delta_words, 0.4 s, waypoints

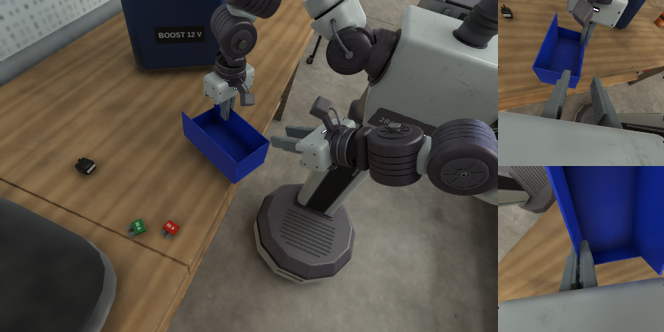R 8 486 484, 1 100 0, -72 1 -70, 2. L 121 402 365, -57 57 59, 72 0 69, 36. Camera 1512, 11 81 57, 99 -14 0

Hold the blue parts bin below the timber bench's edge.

R cw 1 close 1 L left 20 down 20 away 20 tipaway 0
